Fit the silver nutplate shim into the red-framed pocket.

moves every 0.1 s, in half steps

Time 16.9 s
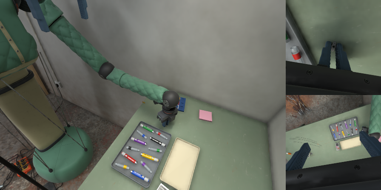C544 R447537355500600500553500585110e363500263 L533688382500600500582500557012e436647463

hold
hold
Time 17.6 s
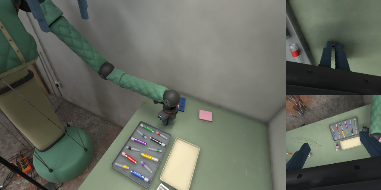C544 R447537354500600500553500585110e363500263 L534687383500600500578500563009e436647463

L504472516500466500500
L508474521500462500500
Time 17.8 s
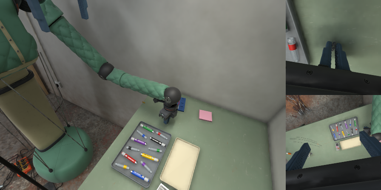C544 R447537355500600500553500585110e363500263 L535684385499600500568501573009e435647462

L512480525500462498500
L514484527500462498500
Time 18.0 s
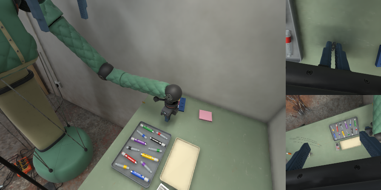C544 R447537355500600500553500585110e362500263 L537682388500600500557500582009e435647462

L512488525500462500500
L512488525500462500500
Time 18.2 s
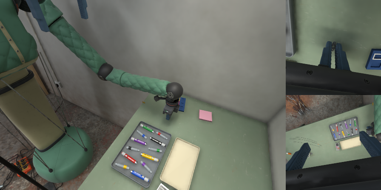C544 R447537355500600500553500585110e362500263 L538682390500600499548501588009e434648461

L514488527500460500500
L514490525500462500500
